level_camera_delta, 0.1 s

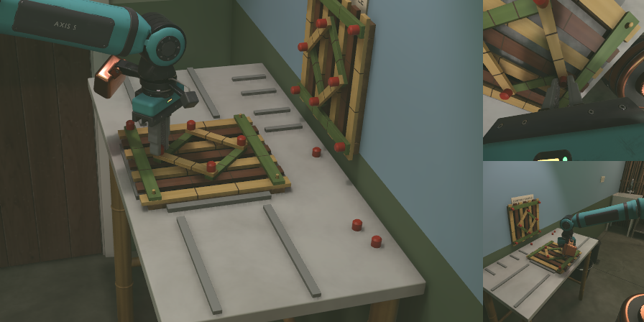R -130 801 1368, 0 100 0, -49 0 -87, 16. Camera 853, 2 52 85, 100 -4 0

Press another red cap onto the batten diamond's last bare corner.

R500499500500500500484
